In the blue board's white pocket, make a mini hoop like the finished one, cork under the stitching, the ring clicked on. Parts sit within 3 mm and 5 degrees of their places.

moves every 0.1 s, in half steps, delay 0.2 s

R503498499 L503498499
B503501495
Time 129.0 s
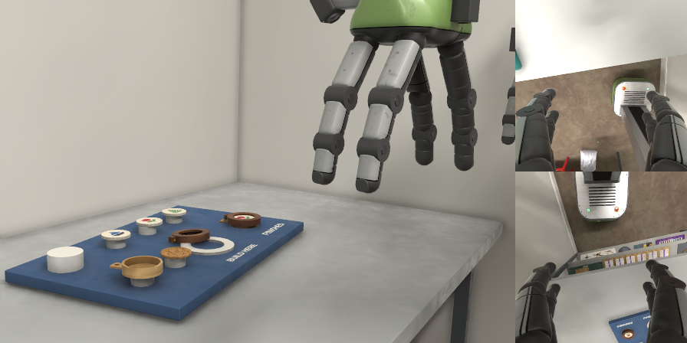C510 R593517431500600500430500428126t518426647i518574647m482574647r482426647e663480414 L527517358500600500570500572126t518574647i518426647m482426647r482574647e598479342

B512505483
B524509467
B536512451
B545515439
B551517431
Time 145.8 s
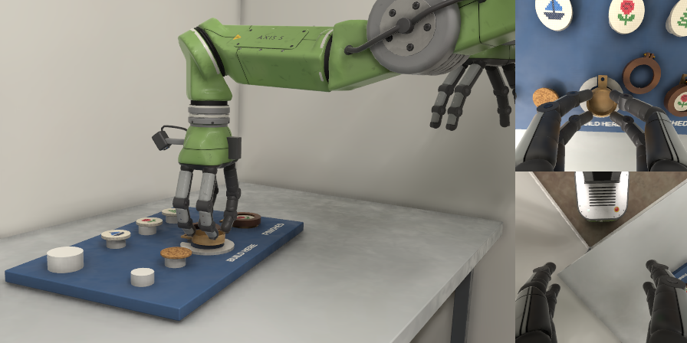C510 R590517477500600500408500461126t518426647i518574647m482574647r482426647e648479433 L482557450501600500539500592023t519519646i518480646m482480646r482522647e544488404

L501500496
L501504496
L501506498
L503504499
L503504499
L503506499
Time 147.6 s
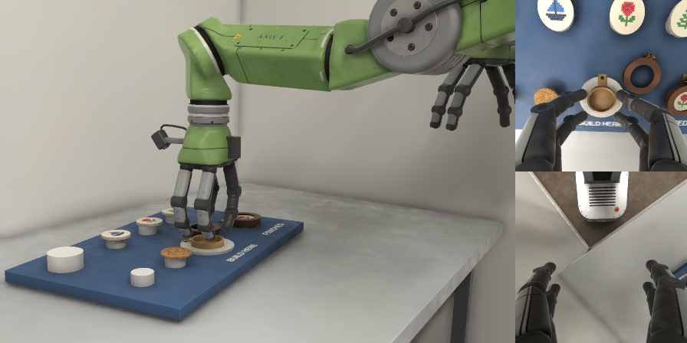C510 R590517477500600500408500461126t518426647i518574647m482574647r482426647e648479433 L482556450500600500539500592041t519529646i518472647m482472646r482529647e544488404

hold
L497492490
L493486478
L484488456
L475494435499502502500
L472498426
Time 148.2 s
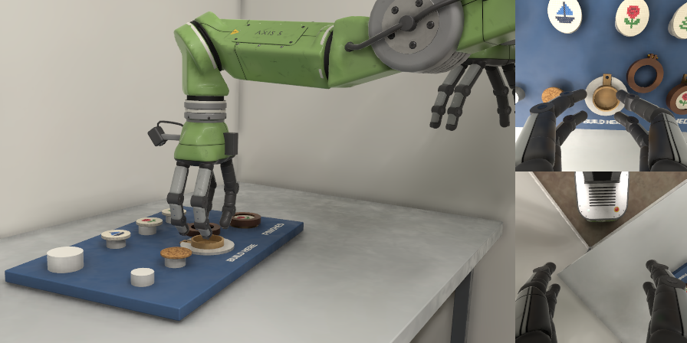C510 R590517477500600500408500461126t518426647i518574647m482574647r482426647e648479433 L481555447500600500539500592042t519529646i518471646m482471646r482529646e544487403

L472500430500502500500
L479504446
L487508465
L495506483
hold
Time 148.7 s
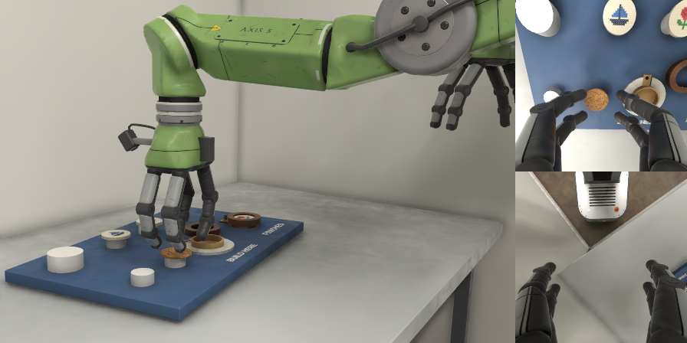C510 R590517476500600500408500461126t518426647i518574647m482574647r482426647e648479433 L474555431501600501540499592042t519529646i518471646m482471646r482529646e543488398

hold
hold
L503504499t500495500i500505500m500505500r500495500
L503512499t500489500i500511500m500511500r500489500
Lt500488500i500512500m500512500r500488500
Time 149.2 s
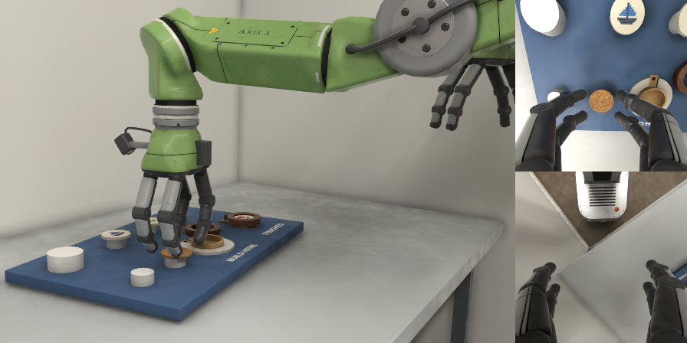C510 R590517477500600500408500461126t518426647i518574647m482574647r482426647e648479433 L473556430500600500540500592042t519529646i518471646m482471646r482529646e543489397

Lt500489500i500512500m500512500r500488500
Lt500497499i500505499m500505499r500495499
Lt500499500i500501500m500501500r500499500
Lt500499500i500503499m500503499r500497499
Lt500495499i500508498m500508498r500492498
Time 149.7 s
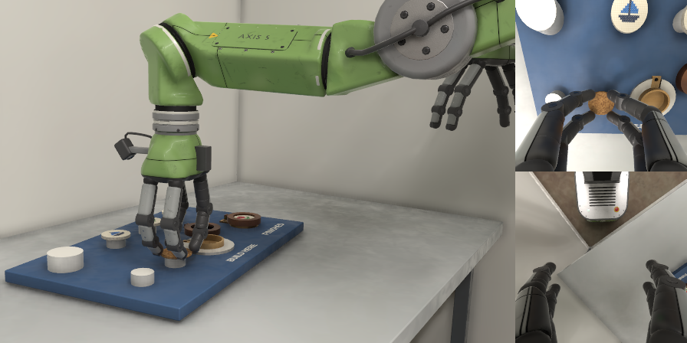C510 R590517477500600500408500461126t518426647i518574647m482574647r482426647e648479433 L473558430500600500540500592016t519516646i518484647m482484647r482517647e543489397

Lt500494498i500510497m500510497r500490497
Li500509497
L502498501m500508497
L506490507
L510484519t499496499i500507498m500506498r500491497
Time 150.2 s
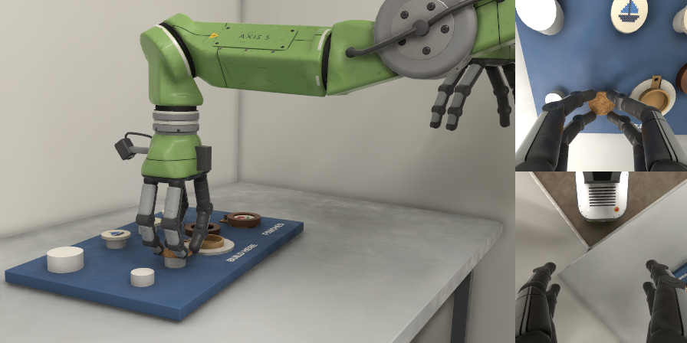C510 R590517476500600500408500461126t518426647i518574647m482574647r482426647e648479433 L473558430500600500540500592013t519514646i518485647m482485646r482517647e543489397

L521484542500502500500t499497499i500505498m500505498r500493497
L530490562
L533496572
L532500569
L525504554500502500500
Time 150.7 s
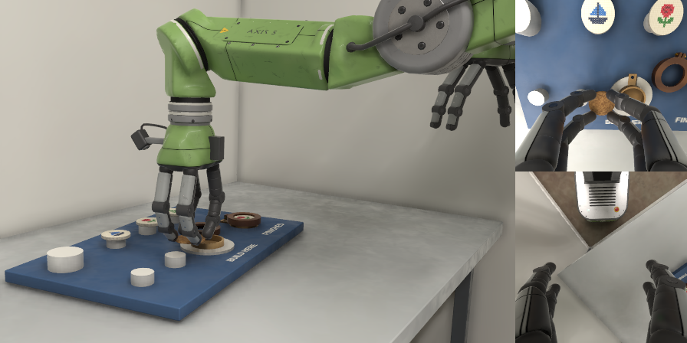C510 R590517476500600500408500461126t518426647i518574647m482574647r482426647e648479433 L478555440500600500541500591014t519514646i518485647m482485646r482517647e544488400

L517508534
L509504516
hold
L503498497502500501500
hold
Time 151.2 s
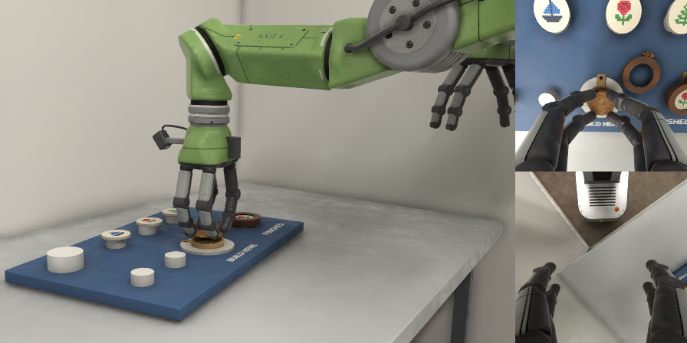C510 R590517477500600500408500461126t518426647i518574647m482574647r482426647e648479433 L482557450500600499542500591014t519514646i518485647m482485646r482517647e544487404

hold
L500502500
L500504500500498500500
L501506498
hold
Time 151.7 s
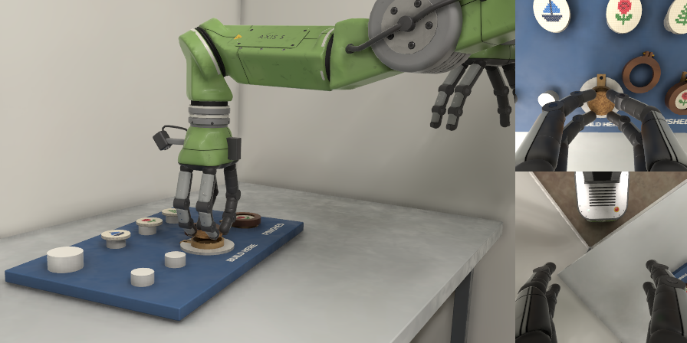C510 R590517477500600500408500461126t518426647i518574647m482574647r482426647e648479433 L482557450500600500541500591014t519514646i518485647m482485646r482517647e544487404

L503502499
L503500499
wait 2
Lt499499499i500504498m500504499r500494498
L503496499t499505500i500497499m500497500r500501499
L503492499t499512501i500489500m500489501r500509500
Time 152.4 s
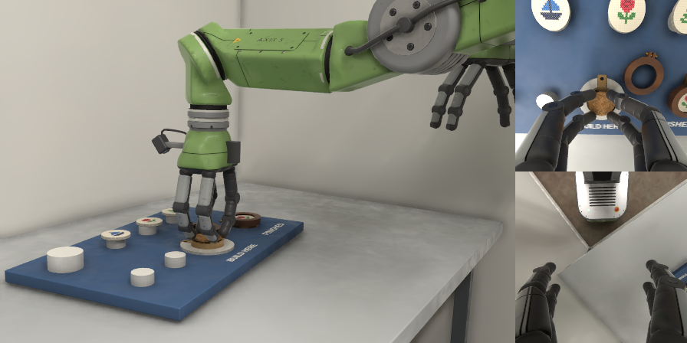C510 R590517477500600500408500461126t518426647i518574647m482574647r482426647e648479433 L482558450500600500541500591014t519514646i518485647m482485646r482517647e544488404

L503488499t500513501i500487501m500486501r500511500
L503486499t500510500i500488500m500488500r500511500
L503484499t500505500i500494500m500494500r500506500
hold
hold
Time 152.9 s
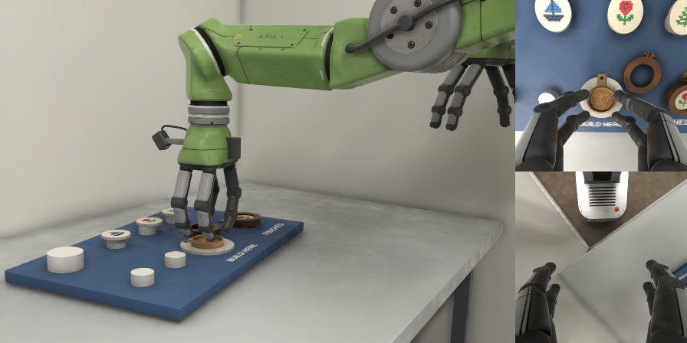C510 R590517477500600500408500461126t518426647i518574647m482574647r482426647e648479433 L482556450500600500541500591038t518527647i518474647m482474647r482526647e544487404

hold
hold
L486496510
L468496524
L443498541
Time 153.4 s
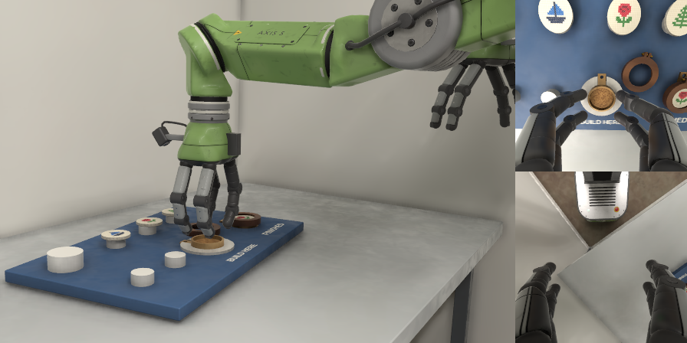C510 R590517477500600500408500461126t518426647i518574647m482574647r482426647e648479433 L482555450500600500541500591041t518529647i518472646m482472647r482529647e544487404

L428500552
L417496559
L422496557
L439498544
L460498528
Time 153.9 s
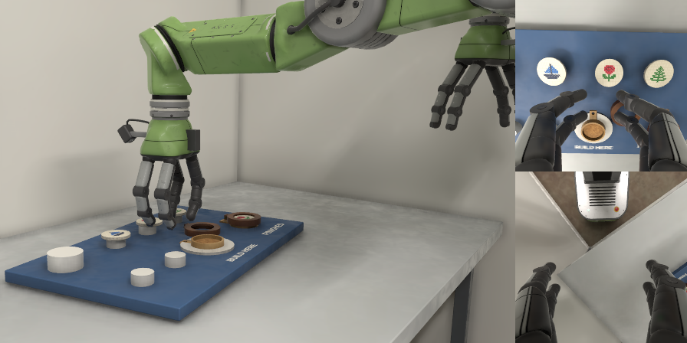C510 R590517477500600500408500461126t518426647i518574647m482574647r482426647e648479433 L465555462501600499541500591042t518529647i518472646m482472647r482529647e528480416

L482498515
hold
hold
hold
L503504499t500497500i500502500m500503500r500497500
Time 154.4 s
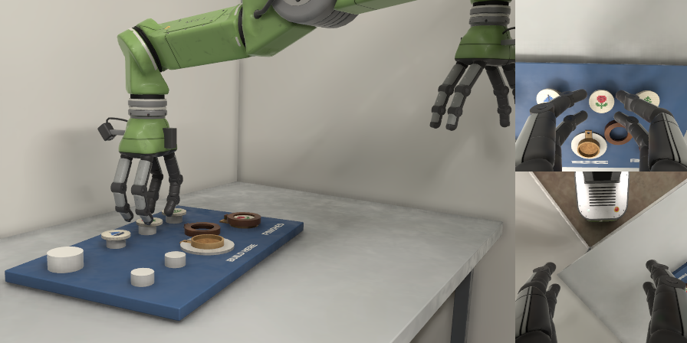C510 R590517476500600500408500461126t518426647i518574647m482574647r482426647e648479432 L457556468501600500541500591042t518529647i518472646m482472647r482529647e517474423

L503510499t500491500i500508500m500509500r500492500
L503508499t500488500i500511500m500512500r500488500
Lt500488500i500511500m500512500r500488500
Lt500498499i500502499m500503499r500498499
Lt500496498i500505498m500507497r500495498
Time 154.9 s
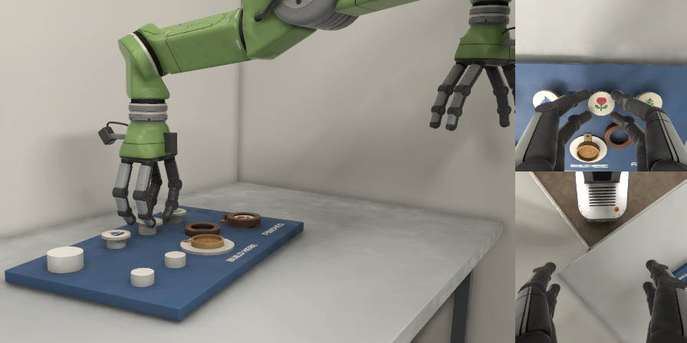C510 R590517477500600500408500461126t518426647i518574647m482574647r482426647e648479432 L457558468500600500541500591025t518519647i518479646m482480647r482521647e517474423

Lt500493498i500509498m500511497r500491497
Li500509498
hold
Lm500508497
L503498497
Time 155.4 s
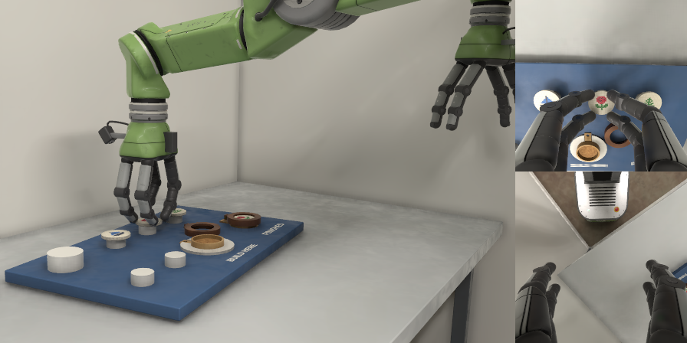C510 R590517476500600500408500461126t518426647i518574647m482574647r482426647e648479432 L457557468500600500541500591017t519515647i518483646m482485647r482517646e517474423

L508492495
Re499498502 L517484487e520520486
L537484475500502500500
L557490461500506500500
L574494448500506500500
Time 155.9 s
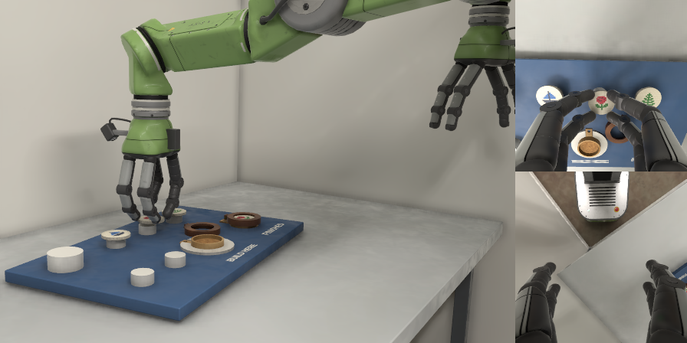C510 R590517477500600500408500461126t518426647i518574647m482574647r482426647e648479432 L459555467500600500541500591017t519515647i518483646m482485647r482517646e519476422

L581496442500506500500
L578500445498506499500
L565504456499506497500
L548508468499504497500
L529508479
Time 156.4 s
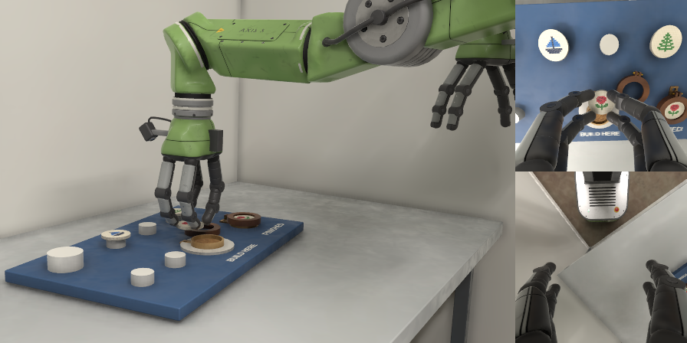C510 R590517476500600500408500461126t518426647i518574647m482574647r482426647e648479432 L477555454499600500546500589017t519515647i518483646m482485647r482517646e538486408

L515506488
hold
hold
hold
L504502499500502500500
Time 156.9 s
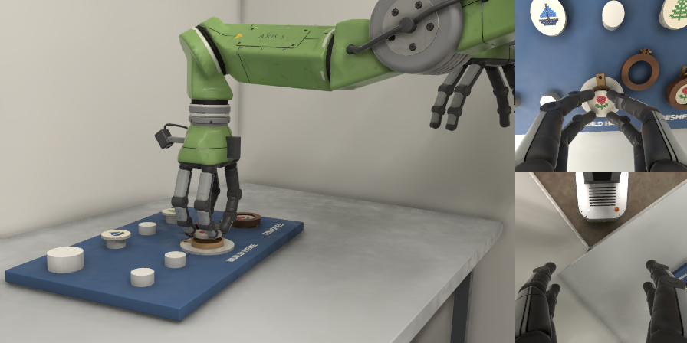C510 R590517477500600500408500461126t518426647i518574647m482574647r482426647e648479433 L482556450500600500547500588017t519515647i518483646m482485647r482517646e544488404

L504504499500504500500
L503506499500504500500
L501506498
L503504499
L503500499
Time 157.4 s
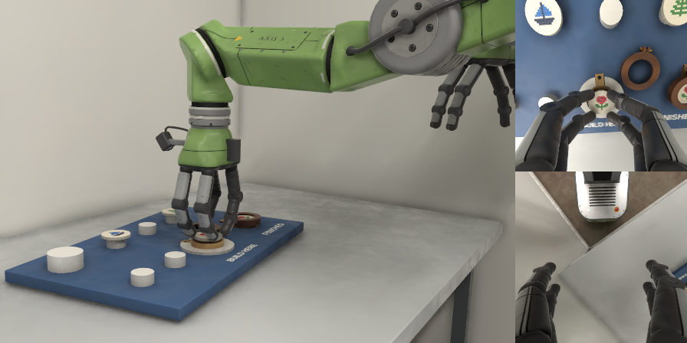C510 R590517477500600500408500461126t518426647i518574647m482574647r482426647e648479433 L482558450500600500549500587017t519515647i518483646m482485647r482517646e544488404

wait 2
Lt500496498i500506498m500506498r500494498
Re499498502 L503496499t500503499i500499499m500498499r500501499e500508500
L503492499t500511500i500491500m500489500r500510500
L503490499t499514500i500488500m500486500r500513500
L503486499i500488501m500487501
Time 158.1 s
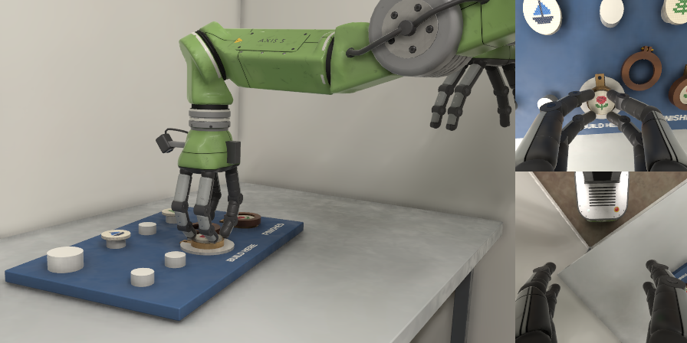C510 R590517477500600500408500461126t518426647i518574647m482574647r482426647e648479433 L482558450500600500549500587017t519515646i518483646m482485646r482517646e544489404

L503484499i500494500
Lm500497500
hold
hold
L498498518500504500500t500506500i500494500m500494500r500506500
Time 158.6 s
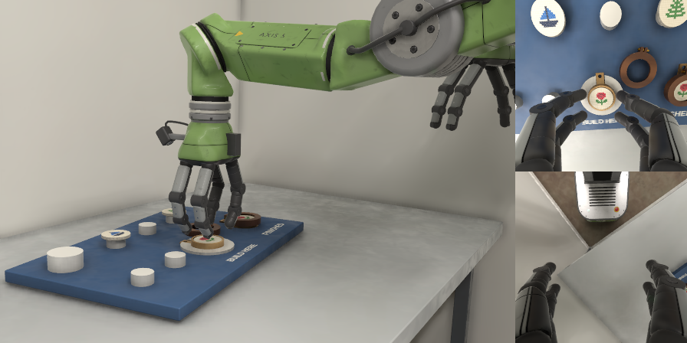C510 R590517476500600500408500461126t518426647i518574647m482574647r482426647e648479432 L482555450500600500549500587042t518529646i518471646m482471647r482529646e544488404

L493498542500508500500t500508500i500492500m500492500r500507500
L488500568500510500500m500493500r500507500
L486506580500512500500
L486508567502512501500
L492510546501510503500
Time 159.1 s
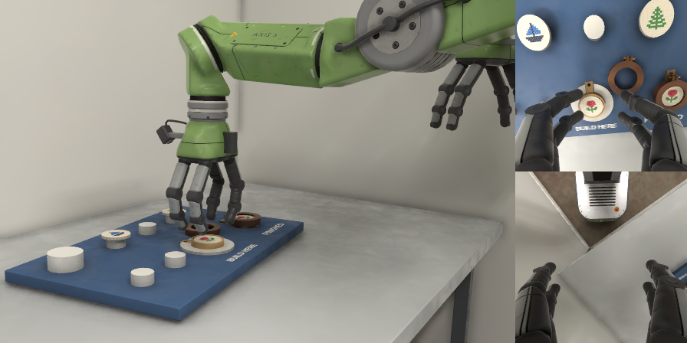C510 R590517476500600500408500461126t518426647i518574647m482574647r482426647e648479432 L481555458501600500553500585056t518536646i518465646m482464647r482535646e540487409

L499506521
L502500507
L503498499502500501500
hold
Lt500497500i500502500m500503500r500497500
